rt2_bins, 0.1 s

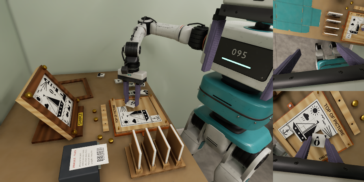R 375 -294 919, 3 9 -100, 51 -86 -6, 47. L 358 105 1237, 0 0 -100, 0 -100 0, 128. Base. Camera 708 259 1391, -46 -71 -53, -85 52 5

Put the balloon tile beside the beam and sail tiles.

0 128 128 128 126 125 169 181 128 128 128 128 128 128 0 128 128 128
